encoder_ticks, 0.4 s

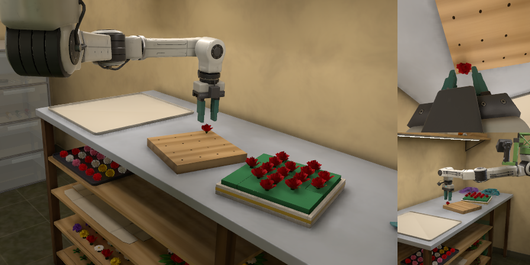R joints -46 82 86 57 -81 -89 95, 929 151 84, 0 0 -100, -96 27 0, 38. Torso joints 333. Base. Camera 9 -755 484, 66 67 -33, 73 -69 4
1523,2978,3031,2698,1126,1041,3130,38,333,0,0,2048

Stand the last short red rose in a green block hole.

1526,2954,3036,2687,1142,1060,3136,35,333,0,0,2048
